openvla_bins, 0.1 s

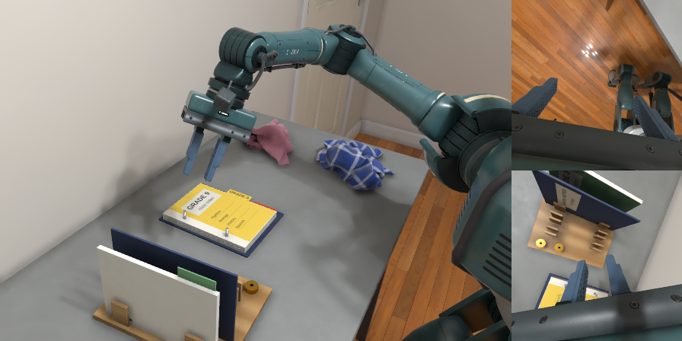R -95 -1 769, -36 91 20, -90 -29 -33, 28. L 226 249 294, -7 85 52, -8 -53 85, 110. Base. Camera 645, 7 -85 -52

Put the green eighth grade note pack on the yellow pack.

124 136 110 151 106 121 64 128 128 128 128 128 128 255 128 128 128
